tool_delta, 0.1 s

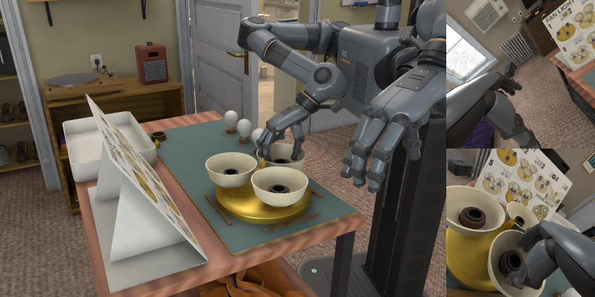R 136 425 887, -6 100 -1, -99 -6 -12, 54, tips 17 11 124, 27 82 125, 6 81 125, -13 41 59. L 218 242 473, 0 100 1, 88 -1 47, 96, tips 17 13 122, 29 -106 123, 6 -107 125, -18 -107 121. Camera 518, -1 41 91, 100 3 0

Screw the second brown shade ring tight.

R499499500500503447499t500501500i500500500m500500500r500499506 L501500500500500500500
